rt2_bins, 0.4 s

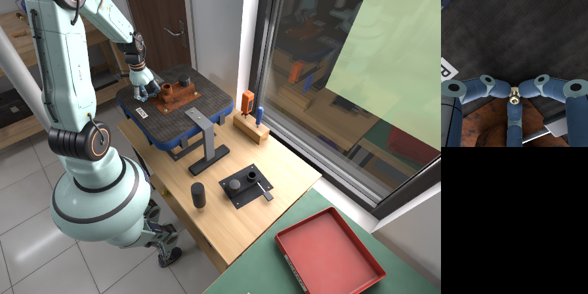R 296 232 241, 0 -1 -100, 92 39 -1, 12, tips 0 -13 133, 12 7 133, -12 7 132. Base. Camera 12 -586 916, 40 46 -79, 75 -66 0

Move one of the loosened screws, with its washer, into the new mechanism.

0 128 128 128 128 128 128 255 128 130 126 125 126 125 131 126 125 128 128 128
